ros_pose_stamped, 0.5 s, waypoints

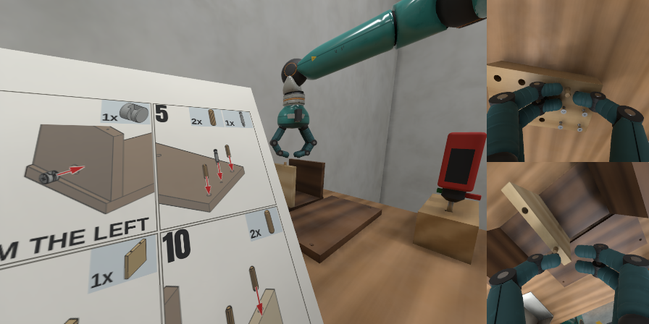R 489 -442 159, 0 -1 -100, -52 -85 1, 17, tips 0 -18 130, 12 17 130, -12 17 130. L 545 171 31, 0 0 -100, 99 15 0, 12, tips 0 15 130, 12 -15 131, -12 -15 131. Base. Camera 175 -52 213, 82 -56 -14, -57 -83 0
right_pose: {position: {x: 0.4889, y: -0.4419, z: 0.1589}, orientation: {x: 0.962, y: -0.272, z: -0.001, w: 0.005}}
right_gripper: {position: 0.0172}
right_thumb: {thumb_x: 0.0000, thumb_y: -0.0177, thumb_z: 0.1297}
right_index: {index_x: 0.0115, index_y: 0.0167, index_z: 0.1303}
right_middle: {middle_x: -0.0115, middle_y: 0.0165, middle_z: 0.1302}
left_pose: {position: {x: 0.5454, y: 0.1706, z: 0.0307}, orientation: {x: -0.652, y: -0.758, z: -0.002, w: 0.000}}
left_gripper: {position: 0.0124}
left_thumb: {thumb_x: 0.0000, thumb_y: 0.0149, thumb_z: 0.1298}
left_index: {index_x: 0.0115, index_y: -0.0147, index_z: 0.1307}
left_middle: {middle_x: -0.0115, middle_y: -0.0146, middle_z: 0.1305}
base: {forward: 0.0000, left: 0.0000, turn_left: 0.000}

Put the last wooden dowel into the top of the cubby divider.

right_gripper: {position: 0.0171}
right_thumb: {thumb_x: 0.0000, thumb_y: -0.0182, thumb_z: 0.1298}
right_index: {index_x: 0.0115, index_y: 0.0168, index_z: 0.1303}
right_middle: {middle_x: -0.0115, middle_y: 0.0167, middle_z: 0.1302}
left_gripper: {position: 0.0059}
left_thumb: {thumb_x: 0.0000, thumb_y: 0.0122, thumb_z: 0.1283}
left_index: {index_x: 0.0115, index_y: -0.0105, index_z: 0.1302}
left_middle: {middle_x: -0.0115, middle_y: -0.0104, middle_z: 0.1300}
base: {forward: 0.0001, left: 0.0001, turn_left: 0.000}
